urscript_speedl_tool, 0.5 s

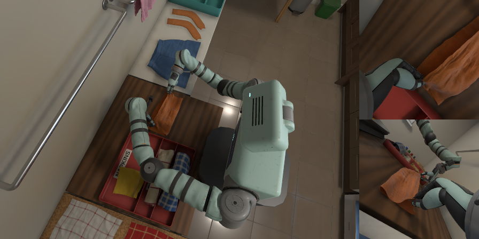R 25 983 558, -21 92 -34, -41 -40 -82, 0, tips 13 34 105, 17 40 105, 5 37 105. L -57 982 367, 70 67 -23, 64 -74 -22, 0, tips 11 -37 104, 19 -39 104, 2 -39 106. Base. Camera 1024, 8 92 37, 100 -8 0

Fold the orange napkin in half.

speedl(in_tool([-0.016, -0.006, 0.021, 0.00, 0.02, 0.01]), a=5) # right
rq_move(255) # right
set_thumb([0.000, 0.000, 0.000]) # right
set_index([0.000, 0.000, 0.000]) # right
set_middle([0.000, 0.000, 0.000]) # right
speedl(in_tool([0.000, -0.029, -0.003, -0.08, -0.01, -0.01]), a=5) # left
rq_move(254) # left
set_thumb([0.000, 0.000, 0.000]) # left
set_index([0.000, 0.000, 0.000]) # left
set_middle([0.000, 0.000, 0.000]) # left
set_base([0.000, 0.000, 0.000])
